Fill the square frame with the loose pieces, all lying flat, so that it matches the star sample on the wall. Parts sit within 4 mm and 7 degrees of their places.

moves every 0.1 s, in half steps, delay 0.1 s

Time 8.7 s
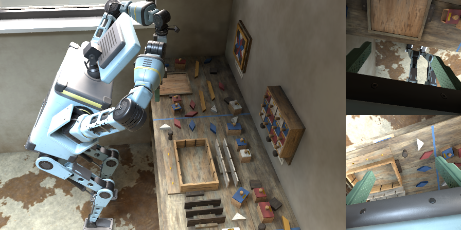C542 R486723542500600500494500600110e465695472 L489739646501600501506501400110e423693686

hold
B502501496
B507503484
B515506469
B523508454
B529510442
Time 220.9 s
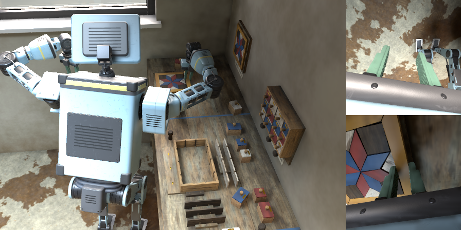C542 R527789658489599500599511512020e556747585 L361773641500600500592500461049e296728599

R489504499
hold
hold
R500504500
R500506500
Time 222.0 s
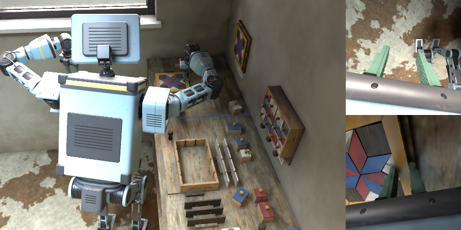C542 R525792658489599500599511512025e556748585 L361773641500600500592500461049e296728599

hold
hold
hold
R500470500
R497436499500500500540
R486412490499500498540
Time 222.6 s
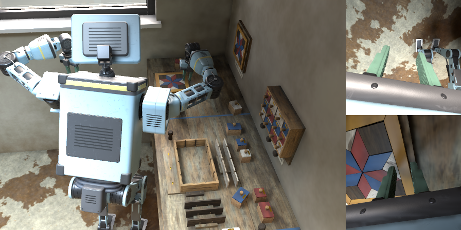C542 R525788658489599500599511512026e556748585 L361773641500600500592500461049e296728599

R472410473499500496540
R449428451499500496539
R427460431501500496500e512480484
R415482420499500496500
R412492417499500496500e504480492
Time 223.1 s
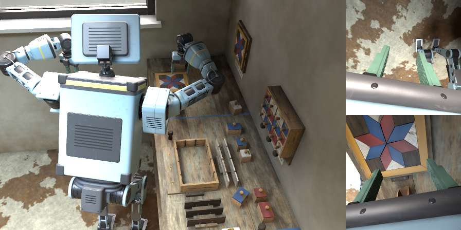C542 R512770646493600501599507512081e557740584 L361773641500600500592500461049e296728599

R413496419499500496500e499476498
R413498419499500496500e490478509
R411498420499500496500e483484520
R413498419499500496500e478482528
R422498427499500496500
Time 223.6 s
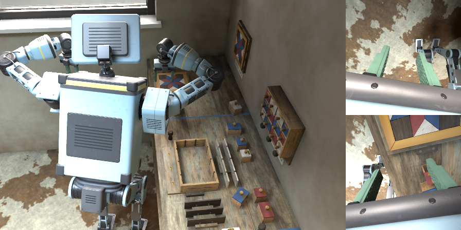C542 R489769624497600501599503512081e556735585 L361773641500600500592500461049e296728599

R430498434
R444498449497500499500
R459500463
R477500480
hold
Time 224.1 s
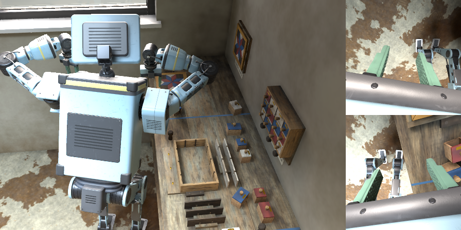C542 R474768610500600500599500512081e548731593 L361773641500600500592500461049e296729599

hold
hold
hold
hold
hold
